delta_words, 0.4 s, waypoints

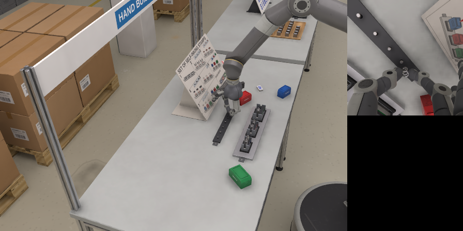R 200 1126 1496, -3 100 6, -42 -7 91, 9, tips 0 -17 176, 30 112 167, 0 16 178, -30 113 166. Base. Camera 2028, -4 60 80, 100 7 0

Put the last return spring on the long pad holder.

R right 21 up 53 ccw 3 close 9t500505498i500497502m500492497r500496503 B500500500
